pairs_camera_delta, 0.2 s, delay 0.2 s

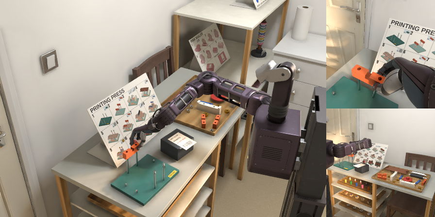R -119 165 1611, -28 94 18, -80 -33 49, 15, tips 13 25 104, 19 53 105, 5 53 105, -9 36 47, -18 35 43. Base. Camera 1153, 0 -84 -55

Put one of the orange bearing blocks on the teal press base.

position x=+1 y=+9 z=+6 rotation rx=-0.1 ry=-0.2 rz=-0.2 grip=-14 thumb thumb_x=+1 thumb_y=+17 thumb_z=-6 index index_x=-1 index_y=-11 index_z=-4 middle middle_x=+0 middle_y=-8 middle_z=-3 ring ring_x=+0 ring_y=+0 ring_z=+0 little little_x=+0 little_y=+0 little_z=+0
